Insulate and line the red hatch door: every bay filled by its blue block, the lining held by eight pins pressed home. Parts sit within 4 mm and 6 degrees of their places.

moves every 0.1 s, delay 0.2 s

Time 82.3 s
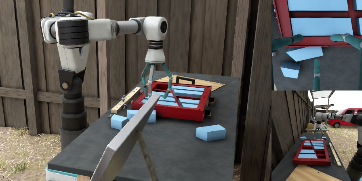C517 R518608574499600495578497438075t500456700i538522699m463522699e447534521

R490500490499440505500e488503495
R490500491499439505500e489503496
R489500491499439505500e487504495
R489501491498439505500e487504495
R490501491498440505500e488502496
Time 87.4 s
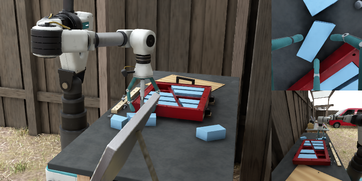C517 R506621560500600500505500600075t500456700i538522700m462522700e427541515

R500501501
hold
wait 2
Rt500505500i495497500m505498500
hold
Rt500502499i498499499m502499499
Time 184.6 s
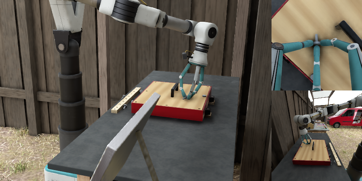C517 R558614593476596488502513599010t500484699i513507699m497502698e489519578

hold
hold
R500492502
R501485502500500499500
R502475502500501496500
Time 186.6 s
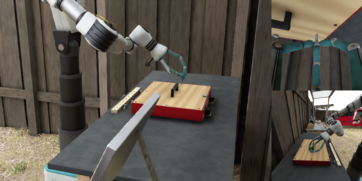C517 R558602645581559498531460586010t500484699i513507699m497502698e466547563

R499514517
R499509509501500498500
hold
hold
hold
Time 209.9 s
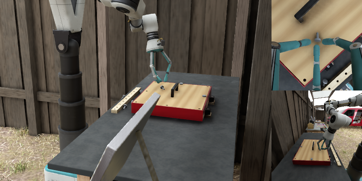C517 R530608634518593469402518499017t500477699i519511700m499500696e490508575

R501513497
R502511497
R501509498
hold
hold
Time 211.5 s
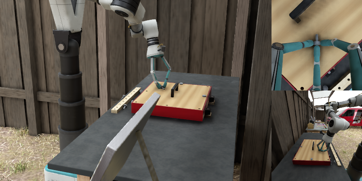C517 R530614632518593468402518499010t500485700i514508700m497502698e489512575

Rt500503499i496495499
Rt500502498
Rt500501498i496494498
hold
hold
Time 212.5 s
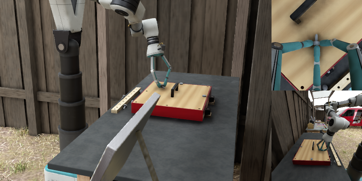C517 R530611631518594469402518499010t500483699i513507699m497502698e489510573

R500485457525511498500e452488421
R500488443535515499500e429491405
R500492434543518500500e409496402
R501494426549520502500
R502496421552521504500e398512430
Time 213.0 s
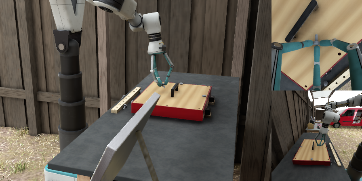C517 R530606613515599507404513524010t500483699i513507699m497502698e469506543

R504496419552522507500e412529454
R505498420552521509500e431544476
R505500424549518511500e459546494
R503501430544514511500e486545508
R502501445534509507500e502539514
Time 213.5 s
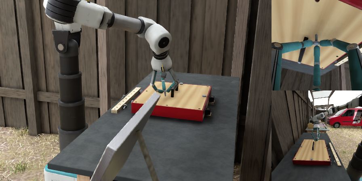C517 R531606587514578561414479547010t500483699i513507699m497502698e437517524

R501503461521505504500e508531515
R499504477e507518510
R499503490504501501500
hold
hold
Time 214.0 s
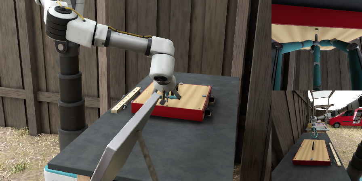C517 R532606571515557581420459544010t500483699i513507699m497502698e437528528

R499499501
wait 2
R499501501
R499503501500501500500
R499505502
R499505502
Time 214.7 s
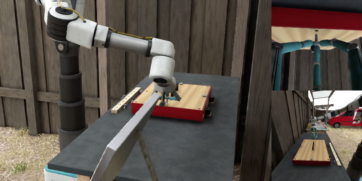C517 R532607571515557581421458544010t500483699i513507699m497502698e438528528

R499505502
R499505501
hold
hold
hold
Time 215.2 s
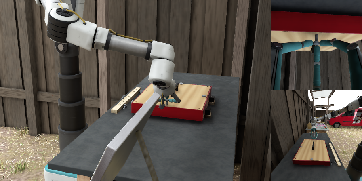C517 R532609571516556581421458545010t500483699i513507699m497502698e438530529

hold
hold
hold
R499498502
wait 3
R499500502t500503501i501502500
R499501502t500504501i502503500
R499502502t500505501
R499502502
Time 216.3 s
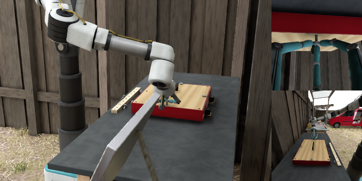C517 R532609571516556581421458545011t500484700i514509700m497502698e438530529

Ri498497499
R499501501t500498498i496494499
hold
hold
hold
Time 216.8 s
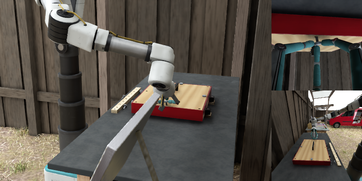C517 R532611572516556581421458544011t500485700i515508700m497502698e438530530

hold
R499504501
R499508501
R499508501
R499506501499500501500
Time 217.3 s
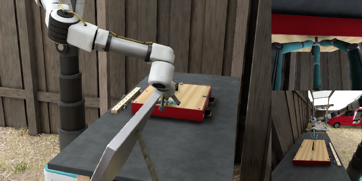C517 R532611571516556581421458545010t500484699i513508699m497502698e439531530

Rt500500502i503498501m502498500
Ri505496501m504496499
Rt500501502i506495500m508493497
Rt500500501i503497500m512491495
Rt500499500i503498500m517488492
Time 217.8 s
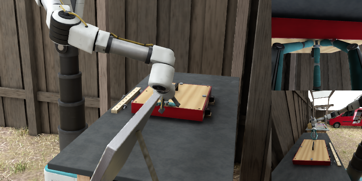C517 R532613571516557581421458545013t500485700i514507700m494504699e439531531

Rt500499498i501500500
Rt500499497i500502500m516489492
Rt500500496i499503500
Rt500501498i497504500
Rt500503500i498501500
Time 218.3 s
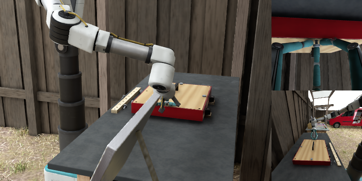C517 R532612572515557581421458545013t500483698i515508700m496502698e439531531

Rt500504503i500499500
Rt500506503
Rt500506503i500498500
Rt500504501i500497500
Rt500503499i500496500
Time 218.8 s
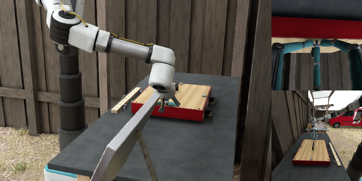C517 R532612571516557581421458545011t500486702i513509700m496503698e439531531

Rt500499497i500495500
Rt500493497i499495499
hold
R498503500t500503499i498502499
R498505500t500507500i497504499
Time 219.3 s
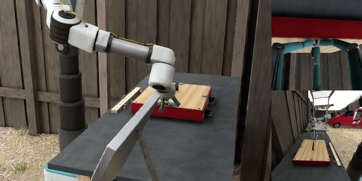C517 R532612572515557581421458545011t500482699i514506700m499499697e439531531

R498506500t500510501i496505499
R498506501t500510501i498502500
Ri499499500
Rt500505498i500495500
hold
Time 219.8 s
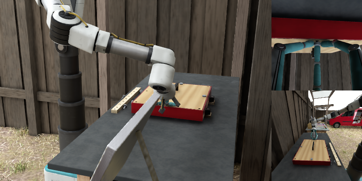C517 R533613571516557581421458545009t500488701i513511700m499503697e440532531

hold
hold
Rt500499500i500499500m506495497
Rt500500501i500501500m500500501
Rt500499500i501501500m499500500
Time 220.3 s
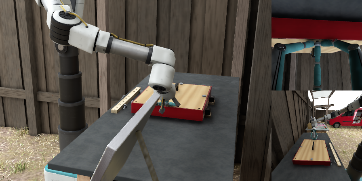C517 R533613571516557581421458545009t500487700i514510700m499503697e440532531

Rt500498500i502500500m499500500
Rt500496500i503500500m498500499
Rt500495501i503501500m498500500
Rt500489501i509503500m486506501
Rt500487501i511503500m483507502
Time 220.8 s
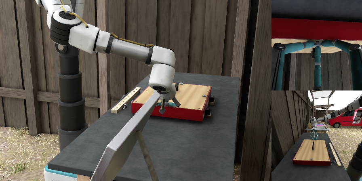C517 R533613571516557581421458545012t500487699i514512700m497505697e440532531

Rt500487501i512502501m488505502
Rt500487502i511501501m496501501
R498501500t500487502i512501501
R498495500498500501500t500491502i506499502
R498490501488500503500t500498501i501497501m503498499e493481488
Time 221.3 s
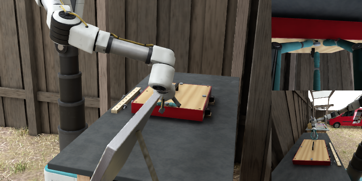C517 R532613572516557581421458545029t500483698i519514698m481511699e440532531

R499485504474500505500t500507499i491492498m511494497e491465481
R500481508460500508500t500517495i480487493m520489492
R501479513451500509500t500497501i500500501m496502501
R502480516446500509500t500490503
R503481516446500509500
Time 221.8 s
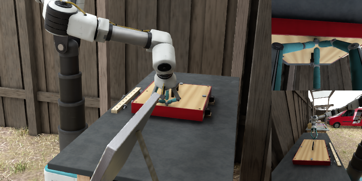C517 R531610571509583556424470557005t500489696i508504696m494503695e438519525

R505483513452500507500t500498501i503502501
R504487507467501504500
R503492503482501502500
hold
hold
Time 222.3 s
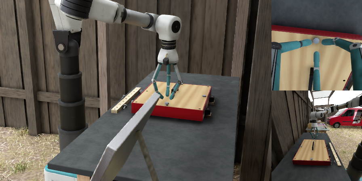C517 R532606572500600501425500566028t500479700i518510699m482510699e452510530

R499499501499500500500
hold
hold
R500500501t500502499i499500500
R500502501t500508499i494497500m505497500
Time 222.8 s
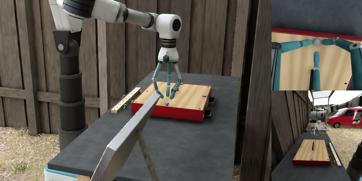C517 R532606571500600500425500566028t500479700i518510699m482510699e453510531

R500504501t500512500i490494500m510495500
R499505501t500505500i495497500m506497500
R499506501t500508497i489493496m511494496
R499506501t500502500i498499500m501499500
R499507502t500503499i495497498m504497498e501501501
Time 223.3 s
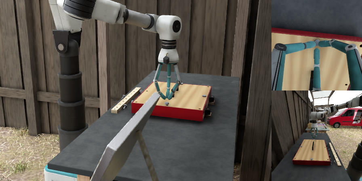C517 R532608571500600500425500566006t500491698i508504698m492505698e453511531

R500507502t500513495i483490492m517490493
R500507501t500499501i502501501m499501502
R500507501t500500501i499500501m500501501
R500509501t500501500i498499500m501500500
R500510501t500499501i502501501m499501501
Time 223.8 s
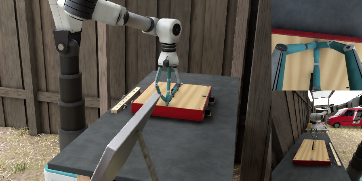C517 R532611571500600500425500566001t500493699i506503699m494503699e454512532

R499515501m498501502
R499518501i503502502
R498518500t500499500m497502502
R498513500i503503503m496502503
R498508500m495502503
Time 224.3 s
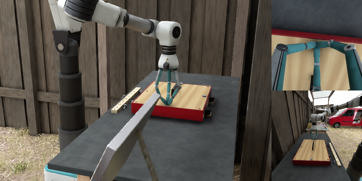C517 R533613571501600500425501566001t500492700i506503698m495503698e454513532

R498503500i504503504m494502504
R498502500t500503499i500501501m499500501
R498502501t500507497i495497498m506496498
Rt500499500i503501501m497501501
Ri503502502m497502502
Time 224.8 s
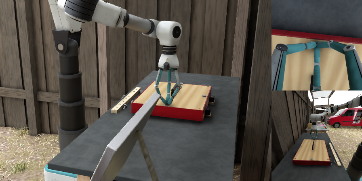C517 R533613571500600500425500566000t500494698i505503698m495503698e454513532

Rt500498501m496502502
Ri504502503m496502503
R498497501t500493501i511506503m489506503
R498488501t500489500i517509502m483509502
R496479505i518510502m485508501
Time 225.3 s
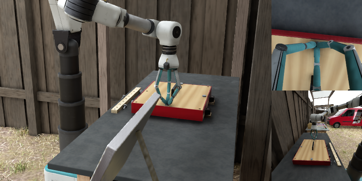C517 R532612571500600500425500566014t500487700i511507700m488507700e454513532

R493472510i504502499m497502499
R485476520500503500500i497498499m503499499
R477484531500507500500m504498499e494495495
R468492545500519500500i497499500e495501497
R458496557500535500500e497508500
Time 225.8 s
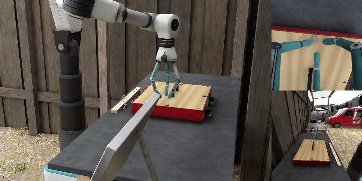C517 R529605576500600500427500568029t500480699i519511700m482511700e452510530

R452498565500548500500e498514502
R447499570500557500500
R449499569500558500500
R452499565501556500500
R460502554501549500500
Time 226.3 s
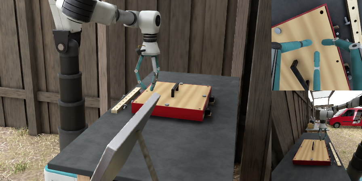C517 R509604603501600499487501599027t500480699i517510700m483510699e453516532

R468507542501540500500
R478518529501533501500
R488532517500529501500
R494540509500523500500
R497539504500516500500
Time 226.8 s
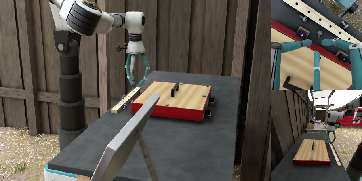C517 R498609616500600500535500594027t500480699i517510700m483510699e454527537

R498529502
R499517501
hold
Rm496501501
Rm494502502
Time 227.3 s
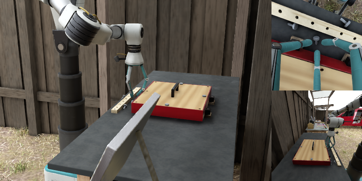C517 R498620617500600500548500588024t500480699i517510700m487508698e452534540

Rm493502502
Rm511492498
Rm518488492
hold
hold
hold
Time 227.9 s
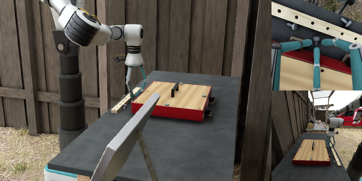C517 R498620617500600500548500588015t500480699i517510700m502499693e452534540

hold
hold
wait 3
Rm515491490
Rm516491489
Rm512493490
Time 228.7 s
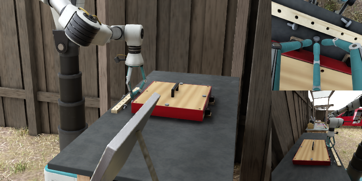C517 R498620617500600500548500588021t500480699i517510700m510494687e452534540

Rm506497492
Rm504498493
Rm504498493
Rm504498493
Rm503498493
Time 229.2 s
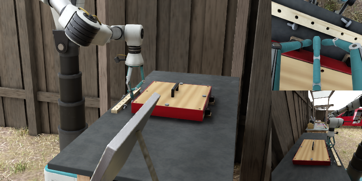C517 R498620617500600500548500588033t500480699i517510700m525486672e452534540

Rm503498493
Rm502499493
hold
hold
R500506500e499499498
R500513499
